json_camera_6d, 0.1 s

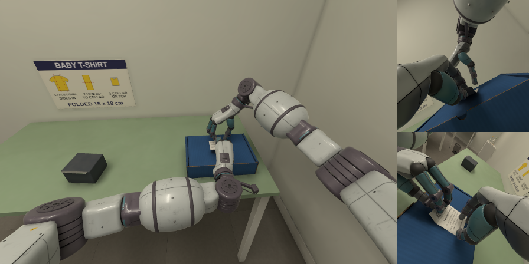R 106 24 822, 0 82 57, -100 5 -7, 25, tips 21 35 153, 30 81 155, 5 81 154. L 102 81 755, -2 2 100, 4 100 -2, 0, tips 22 -55 151, 30 -72 154, 6 -72 153. Base. Head -5 35. Camera 1382, 0 -82 -57
{"right": {"position": [0.106, 0.024, 0.822], "rotation": [0.084, 0.565, -0.821, -0.996, 0.050, -0.068], "gripper": 0.025, "thumb": [0.021, 0.035, 0.153], "index": [0.030, 0.081, 0.155], "middle": [0.005, 0.081, 0.154]}, "left": {"position": [0.102, 0.081, 0.755], "rotation": [0.999, -0.041, 0.019, 0.041, 0.999, -0.021], "gripper": 0.000, "thumb": [0.022, -0.055, 0.151], "index": [0.030, -0.072, 0.154], "middle": [0.006, -0.072, 0.153]}, "base": [0.000, 0.000, 0.000], "head": [-0.088, 0.609]}

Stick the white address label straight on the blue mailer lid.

{"right": {"position": [0.097, 0.036, 0.829], "rotation": [0.084, 0.566, -0.820, -0.996, 0.047, -0.070], "gripper": 0.025, "thumb": [0.021, 0.035, 0.153], "index": [0.030, 0.080, 0.155], "middle": [0.005, 0.081, 0.154]}, "left": {"position": [0.102, 0.081, 0.755], "rotation": [0.999, -0.041, 0.019, 0.041, 0.999, -0.020], "gripper": 0.000, "thumb": [0.022, -0.059, 0.150], "index": [0.030, -0.068, 0.152], "middle": [0.006, -0.071, 0.153]}, "base": [0.000, 0.000, 0.000], "head": [-0.088, 0.609]}
